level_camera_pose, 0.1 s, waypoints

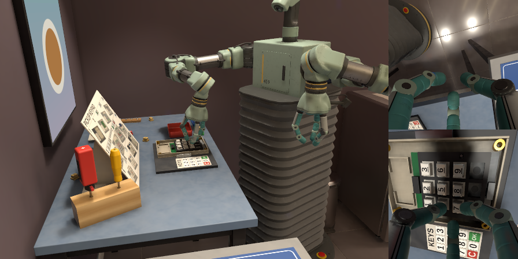R -29 520 1274, -22 98 2, 92 21 -34, 22, tips 0 -19 147, 17 10 147, -16 9 146. L 343 398 941, 0 100 0, 40 0 -91, 25, tips 0 20 147, 18 -10 147, -18 -10 147. Base. Camera 1446, -1 35 94, 100 4 0
R493630568478598502592521466022t500500500i500500500m500500500 L586599485500600500540500409025t500500500i500500500m500500500 B500500500

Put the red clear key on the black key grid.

R481627578482598500598518494024t500501500m499501500 L586599485500600500539500408025m501500500
